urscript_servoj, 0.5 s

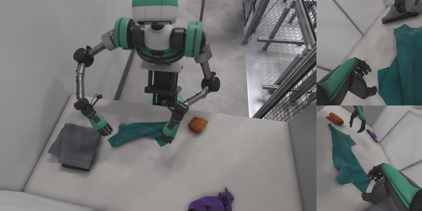R joints 54 62 -58 91 100 -54 -43, 519 -252 946, 4 7 -100, 54 84 8, 46, tips 15 16 124, 21 77 125, 4 78 125, -13 77 122, -27 80 109. L joints 24 27 -24 112 32 -78 7, 496 125 939, 2 -2 -100, -89 45 -2, 46, tips 15 -16 124, 21 -78 126, 4 -77 125, -13 -78 122, -28 -80 109. Torso joints 324. Base. Camera 855 220 1950, -47 -16 -87, -20 98 -8
servoj([0.9392, 1.0834, -1.0075, 1.5797, 1.7453, -0.9417, -0.7556]) # right
rq_move(133) # right
set_thumb([0.015, 0.016, 0.124]) # right
set_index([0.021, 0.077, 0.125]) # right
set_middle([0.004, 0.078, 0.125]) # right
set_ring([-0.013, 0.077, 0.122]) # right
set_little([-0.027, 0.080, 0.109]) # right
servoj([0.4108, 0.4787, -0.4189, 1.9464, 0.5616, -1.3615, 0.1238]) # left
rq_move(132) # left
set_thumb([0.015, -0.016, 0.124]) # left
set_index([0.021, -0.078, 0.126]) # left
set_middle([0.004, -0.077, 0.125]) # left
set_ring([-0.013, -0.078, 0.122]) # left
set_little([-0.028, -0.080, 0.109]) # left
set_torso([0.324])
set_base([0.000, 0.000, 0.0000])

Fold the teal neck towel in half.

servoj([0.9352, 1.0944, -1.0079, 1.5842, 1.7505, -0.9588, -0.7643]) # right
set_thumb([0.015, 0.017, 0.124]) # right
set_index([0.021, 0.077, 0.126]) # right
set_ring([-0.012, 0.078, 0.122]) # right
servoj([0.4403, 0.4506, -0.4351, 1.9051, 0.5269, -1.3648, 0.1502]) # left
rq_move(133) # left
set_thumb([0.015, -0.016, 0.125]) # left
set_middle([0.004, -0.078, 0.125]) # left
set_base([0.000, 0.000, 0.0001])
